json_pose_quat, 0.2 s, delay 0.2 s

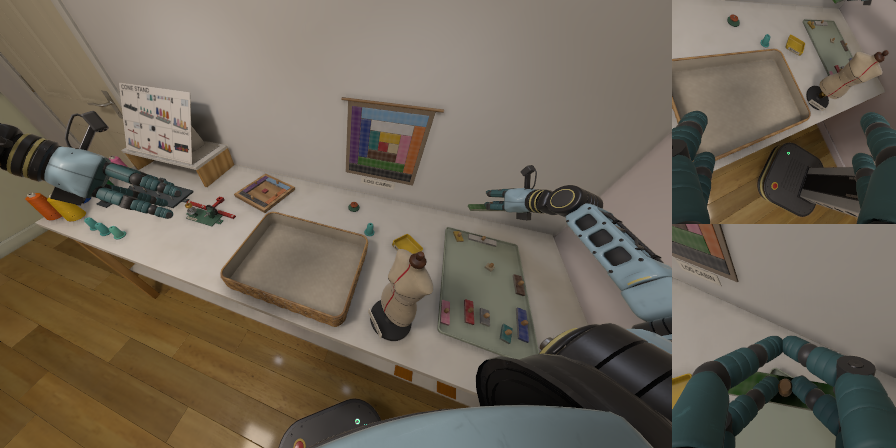R 498 -664 236, 79 -11 -60, -14 -99 0, 0, tips 19 -7 131, 19 6 131, -19 13 131, -19 -11 131. L 523 174 435, 2 -74 -68, -82 -40 41, 112, tips 19 66 131, 19 -66 131, -19 -66 131, -19 66 131. Base. Camera 129 -26 699, 65 -21 -73, -31 -95 0
{"right": {"position": [0.498, -0.664, 0.236], "rotation": [0.032, 0.892, -0.064, 0.447], "gripper": 0.000, "thumb": [0.019, -0.007, 0.131], "index": [0.019, 0.006, 0.131], "middle": [-0.019, 0.013, 0.131], "ring": [-0.019, -0.011, 0.131]}, "left": {"position": [0.523, 0.174, 0.435], "rotation": [0.352, 0.812, -0.422, 0.195], "gripper": 0.112, "thumb": [0.019, 0.066, 0.131], "index": [0.019, -0.066, 0.131], "middle": [-0.019, -0.066, 0.131], "ring": [-0.019, 0.066, 0.131]}, "base": [0.000, 0.000, 0.000]}

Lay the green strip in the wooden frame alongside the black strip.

{"right": {"position": [0.533, -0.674, 0.336], "rotation": [0.046, 0.889, -0.093, 0.445], "thumb": [0.019, -0.004, 0.130], "index": [0.019, 0.002, 0.129], "middle": [-0.019, 0.008, 0.129], "ring": [-0.019, -0.006, 0.129]}}
